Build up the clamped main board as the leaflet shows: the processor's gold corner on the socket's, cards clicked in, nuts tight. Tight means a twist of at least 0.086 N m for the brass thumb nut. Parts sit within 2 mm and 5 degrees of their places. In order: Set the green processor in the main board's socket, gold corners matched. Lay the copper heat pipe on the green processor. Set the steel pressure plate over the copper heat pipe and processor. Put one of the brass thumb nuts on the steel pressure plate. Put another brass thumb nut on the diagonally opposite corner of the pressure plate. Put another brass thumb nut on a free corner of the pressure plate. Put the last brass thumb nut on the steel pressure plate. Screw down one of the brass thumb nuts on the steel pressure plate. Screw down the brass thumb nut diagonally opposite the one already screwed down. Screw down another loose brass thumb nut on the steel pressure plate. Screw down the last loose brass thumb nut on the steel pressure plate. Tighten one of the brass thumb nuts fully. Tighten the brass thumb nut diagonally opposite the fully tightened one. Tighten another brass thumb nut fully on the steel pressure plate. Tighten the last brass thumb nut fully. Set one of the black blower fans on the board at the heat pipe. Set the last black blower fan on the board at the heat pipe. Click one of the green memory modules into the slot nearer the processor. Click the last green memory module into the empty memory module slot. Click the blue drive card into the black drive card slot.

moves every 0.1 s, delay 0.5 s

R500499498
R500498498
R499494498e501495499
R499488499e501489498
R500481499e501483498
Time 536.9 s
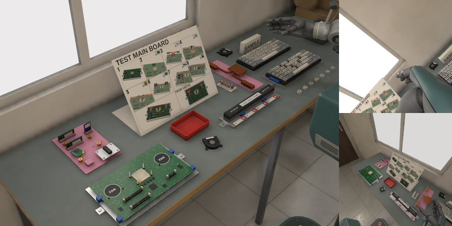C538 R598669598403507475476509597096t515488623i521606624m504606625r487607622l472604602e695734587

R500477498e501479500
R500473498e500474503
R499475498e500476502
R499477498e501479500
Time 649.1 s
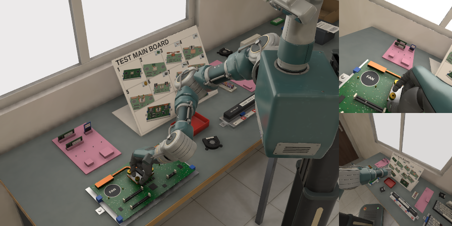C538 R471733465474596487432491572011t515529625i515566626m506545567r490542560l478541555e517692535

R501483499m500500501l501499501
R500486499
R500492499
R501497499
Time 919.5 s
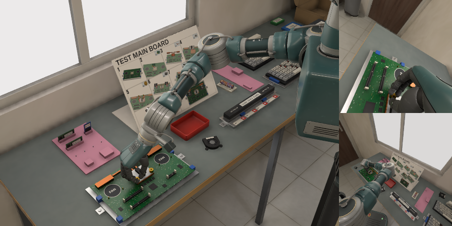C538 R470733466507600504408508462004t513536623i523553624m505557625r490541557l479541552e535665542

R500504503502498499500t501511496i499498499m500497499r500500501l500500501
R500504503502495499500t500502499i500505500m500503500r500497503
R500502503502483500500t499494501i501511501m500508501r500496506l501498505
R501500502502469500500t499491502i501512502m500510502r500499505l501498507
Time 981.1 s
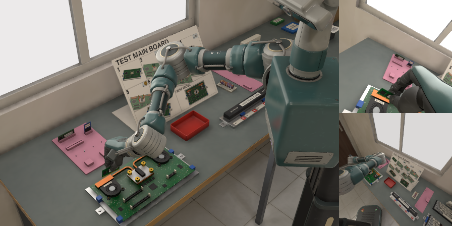C538 R453719462477597501438484576000t514541623i524551626m506553625r490542556l478542551e501662521

hold
hold
hold
R501500499502501501500
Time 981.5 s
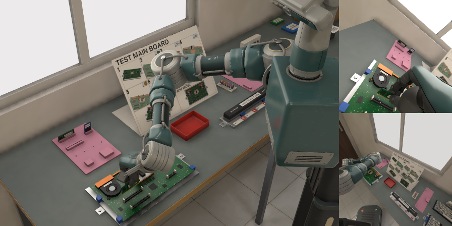C538 R466726454493600505436492576000t514541623i524551626m506553625r490542556l478542551e497662512

R501501499503501502500
R502503499504501503500
R502504499505502504500
R502503499504502504500
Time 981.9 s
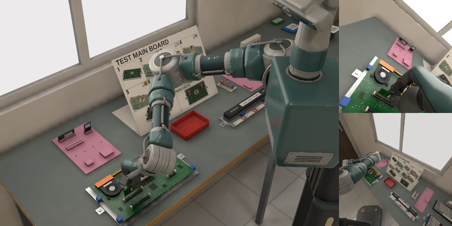C538 R467728454494600505436492576000t514541623i524551626m506553625r490542556l478542551e497661511

R501502498503501503500
R501501499502500502500
R501500499501500501500
hold
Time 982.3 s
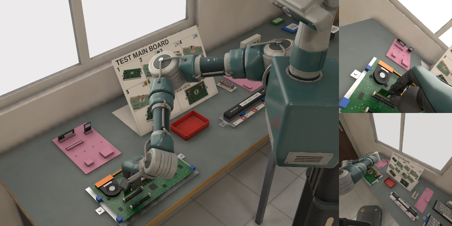C538 R467729454491599510437487577000t514541623i524551626m506553625r490542556l478542551e496662509

hold
hold
R501500499
R501501499
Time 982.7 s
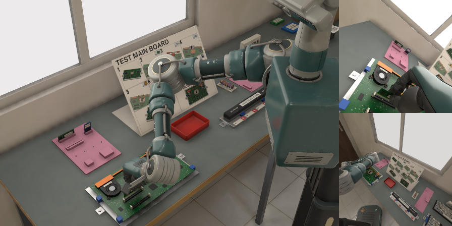C538 R467730454487598514439482577000t514541623i524551626m506553625r490542556l478542551e496663507

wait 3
R501503499t508541473i493474485r500501500
R502506499500500501500
R502508499
R502509499
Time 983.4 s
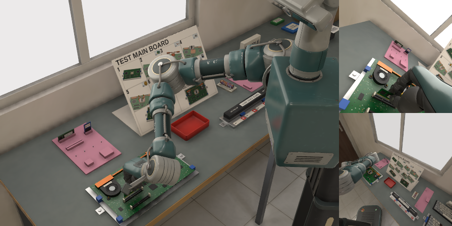C538 R467730454487598513439482577000t514541623i524551626m506553625r490542556l478542551e496663506

R502511499
R502513499
R502514499
R502516499t507541473i493476487
hold
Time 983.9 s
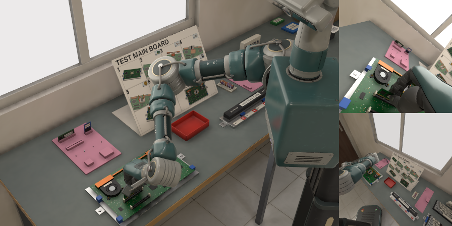C538 R467732453486598513439481577000t515541623i523551626m506553625r490543556l478542551e496665506

hold
R502512499
hold
hold
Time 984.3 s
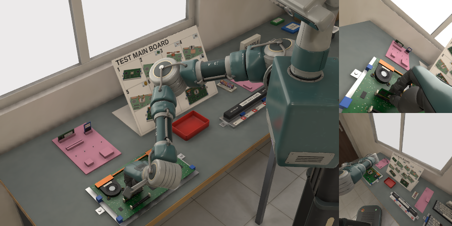C538 R467733453485598514439480577000t514542623i523551626m506553624r490543556l478542551e496666506

R501510499
R501508499
R501505499
R501502499
R501500500
R501499499
R501499499
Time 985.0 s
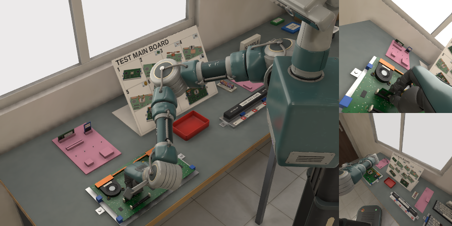C538 R467734453485598514439480577000t514542623i524551626m506553625r490543556l478542551e497666505

hold
hold
hold
R501499499e499497499
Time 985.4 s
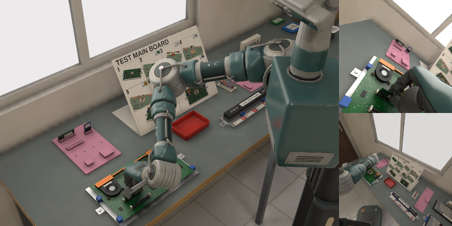C538 R467734454486598513439481577000t514541623i524551626m506553625r490543556l478542551e497666506

R500498499e499497499
Re499497500
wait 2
Rt503523490i496488495m499489494
Rt501500500i500499500m500499500
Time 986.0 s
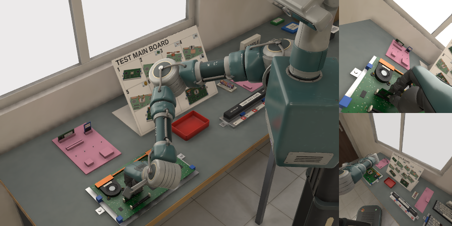C538 R467734454486598513439481577000t515541623i524551626m506553625r490543556l478542551e496666506

Rt500499500i500501500m500501500
Rt500499500i500501500m500502500
Rt500500499i500503499m500502499
Rt500499499i501507501m500503500
Rt501495500i500510499m500505500r500498503l500499503
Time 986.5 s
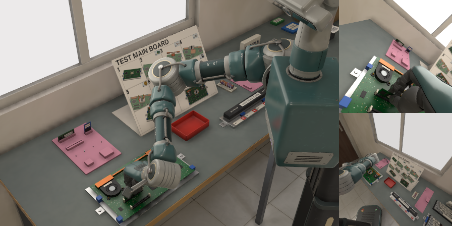C538 R467733454487598513439481577000t514541624i524551626m506553625r490543556l478542551e496665506

Rt501494500m500505500r500497504
Rt501496501i499504499r500498506l501498506
Rt500499500l500499503
hold
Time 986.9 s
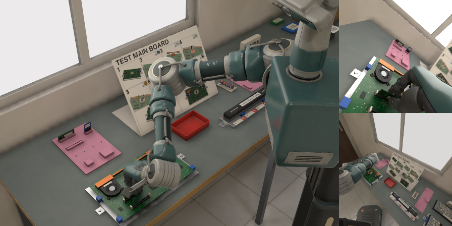C538 R467733454486598513439481577002t514537624i524553626m506555625r490543556l478542551e496665506

Rt500501500r500500502l500500502
Rr500500502
Rr500500502
Rr500500502l501500502
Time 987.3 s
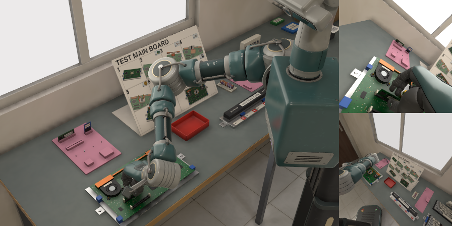C538 R467733454486598513439481577014t515532624i524561625m506560625r490540561l478540555e496665506

R501498499t500498500i500502500m501503500r500500502
R501494499
R500489501t500498500
R498484503499500501500
R490482511497500504500
R481484522496499507500
R472488533495499509500e509483537
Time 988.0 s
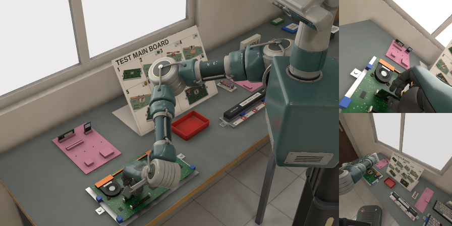C538 R467733454487598513439481577014t515532624i524562625m506561625r490540566l479539559e496665506

R466491540494499512500e513483540
R463494542494499513500e516486539
R463496542496498513500e517490535
R462498543498499511500e515491528
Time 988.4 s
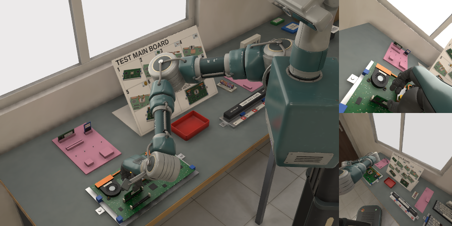C538 R465727456484598511439481577018t515531624i524563625m507564625r490540566l479539559e496662510

R461498543501500508500
R461498542503500504500
R461499541504500501500
R460499542504500497500e501494503
